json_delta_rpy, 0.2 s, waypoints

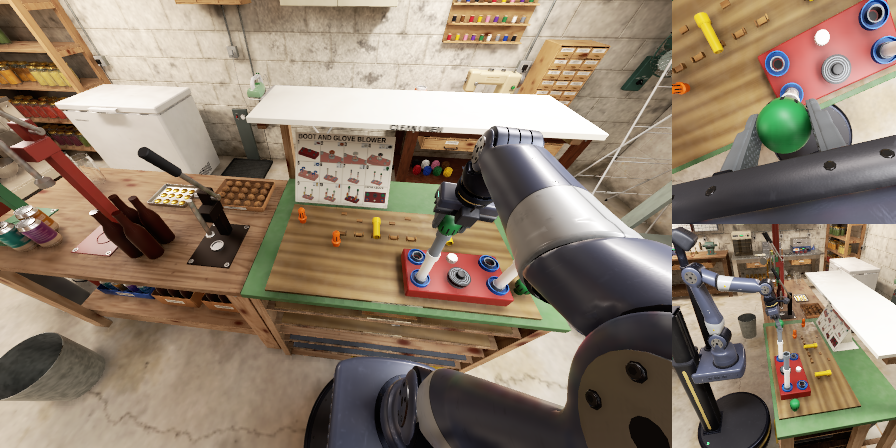R 405 -60 314, 26 -4 -97, -16 -99 0, 47. Base. Camera 20 162 702, 68 8 -73, 11 -99 0

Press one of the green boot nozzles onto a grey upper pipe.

{"arm": {"position": {"x": -0.4, "y": 0.5, "z": 1.7}, "rotation": {"roll": 0.0, "pitch": 0.4, "yaw": 0.0}, "grip": 0.33}, "base": {"forward": 0.1, "left": 0.0, "turn_left": 0.0}}
